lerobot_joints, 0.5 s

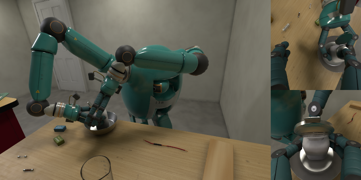R joints 27 140 -76 117 15 82 108, 203 -381 57, 7 90 -42, 100 -7 1, 49, tips 0 -33 145, 12 33 146, -12 34 146. L joints 127 -9 -57 66 -94 68 -98, 273 -401 121, -9 -57 -81, -94 31 -12, 126, tips 0 77 145, 12 -74 146, -12 -74 146. Torso joints 407. Camera 765 -428 389, -86 34 -38, 39 92 -8
{"right_j1.pos": 27.5, "right_j2.pos": 139.6, "right_j3.pos": -76.0, "right_j4.pos": 117.2, "right_j5.pos": 15.1, "right_j6.pos": 82.2, "right_j7.pos": 108.4, "right_grip.pos": 39, "right_thumb_x.pos": 0.0, "right_thumb_y.pos": -33.2, "right_thumb_z.pos": 145.0, "right_index_x.pos": 11.5, "right_index_y.pos": 33.2, "right_index_z.pos": 146.3, "right_middle_x.pos": -11.5, "right_middle_y.pos": 33.5, "right_middle_z.pos": 146.3, "left_j1.pos": 126.5, "left_j2.pos": -9.3, "left_j3.pos": -57.1, "left_j4.pos": 65.9, "left_j5.pos": -94.4, "left_j6.pos": 68.4, "left_j7.pos": -98.3, "left_grip.pos": 100, "left_thumb_x.pos": 0.0, "left_thumb_y.pos": 76.7, "left_thumb_z.pos": 144.8, "left_index_x.pos": 11.5, "left_index_y.pos": -74.2, "left_index_z.pos": 146.4, "left_middle_x.pos": -11.5, "left_middle_y.pos": -74.1, "left_middle_z.pos": 146.3, "t1.pos": 406.9}

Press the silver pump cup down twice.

{"right_j1.pos": 27.5, "right_j2.pos": 139.5, "right_j3.pos": -76.0, "right_j4.pos": 116.9, "right_j5.pos": 15.1, "right_j6.pos": 82.5, "right_j7.pos": 108.4, "right_grip.pos": 28, "right_thumb_x.pos": 0.0, "right_thumb_y.pos": -5.7, "right_thumb_z.pos": 136.2, "right_index_x.pos": 11.5, "right_index_y.pos": 13.0, "right_index_z.pos": 141.5, "right_middle_x.pos": -11.5, "right_middle_y.pos": 13.2, "right_middle_z.pos": 141.5, "left_j1.pos": 125.3, "left_j2.pos": -10.7, "left_j3.pos": -59.0, "left_j4.pos": 64.5, "left_j5.pos": -95.6, "left_j6.pos": 66.7, "left_j7.pos": -99.1, "left_grip.pos": 97, "left_thumb_x.pos": 0.0, "left_thumb_y.pos": 72.7, "left_thumb_z.pos": 146.4, "left_index_x.pos": 11.5, "left_index_y.pos": -73.6, "left_index_z.pos": 146.2, "left_middle_x.pos": -11.5, "left_middle_y.pos": -73.7, "left_middle_z.pos": 146.1, "t1.pos": 406.4}
